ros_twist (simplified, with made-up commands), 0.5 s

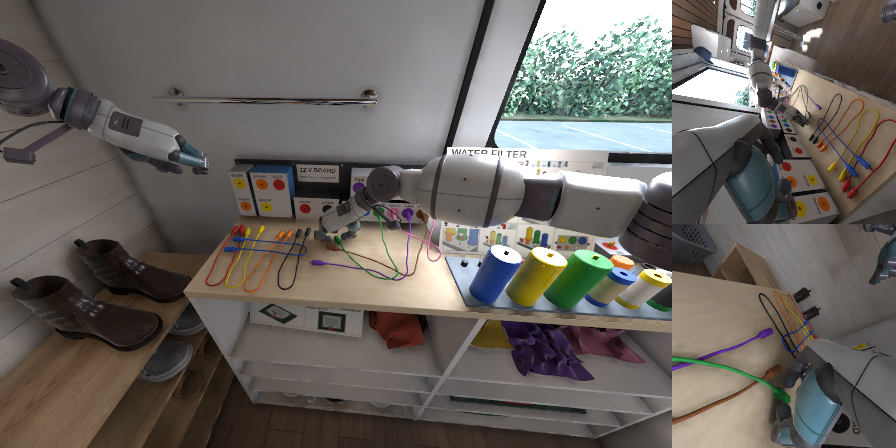R 812 -1 7, 39 6 -92, -16 99 0, 14, tips 24 34 134, 26 83 135, 8 54 93. L 756 335 253, 64 -6 -76, 9 100 0, 14, tips 24 -34 133, 26 -83 135, 8 -54 93. Base. Head 0 35. Camera 264 -1 454, 81 0 -58, 0 -100 0

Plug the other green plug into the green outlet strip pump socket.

right_twist: {linear: {x: -0.019, y: -0.003, z: -0.024}, angular: {x: -0.06, y: 0.39, z: 0.01}}
right_gripper: {position: 0.015}
right_thumb: {thumb_x: 0.000, thumb_y: 0.000, thumb_z: 0.000}
right_index: {index_x: 0.000, index_y: 0.000, index_z: 0.000}
right_middle: {middle_x: 0.000, middle_y: 0.000, middle_z: 0.000}
left_twist: {linear: {x: 0.000, y: 0.000, z: 0.000}, angular: {x: 0.00, y: 0.00, z: 0.00}}
left_gripper: {position: 0.014}
left_thumb: {thumb_x: 0.000, thumb_y: 0.000, thumb_z: 0.000}
left_index: {index_x: 0.000, index_y: 0.000, index_z: 0.000}
left_middle: {middle_x: 0.000, middle_y: 0.000, middle_z: 0.000}
cmd_vel: {linear: {x: 0.000, y: 0.000}, angular: {z: 0.000}}
head: {pan: 0.00, tilt: 0.00}
